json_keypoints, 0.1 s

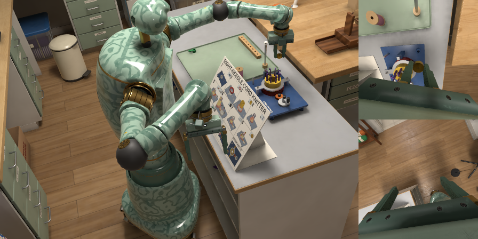R 345 -399 283, 10 -41 -91, -96 -26 1, 110. L 622 325 175, 0 0 -100, 99 13 -1, 26. Base. Camera 482 -1248 1241, -18 71 -68, 98 13 -12
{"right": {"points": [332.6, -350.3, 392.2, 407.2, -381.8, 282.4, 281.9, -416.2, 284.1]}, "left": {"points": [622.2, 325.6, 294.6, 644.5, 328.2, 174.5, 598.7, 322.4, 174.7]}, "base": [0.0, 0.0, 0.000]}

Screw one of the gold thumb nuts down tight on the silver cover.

{"right": {"points": [332.6, -350.4, 392.2, 407.2, -381.8, 282.3, 281.8, -416.2, 284.0]}, "left": {"points": [647.1, 284.0, 272.2, 666.2, 285.6, 152.3, 629.5, 281.5, 152.1]}, "base": [0.0, -0.1, 0.000]}
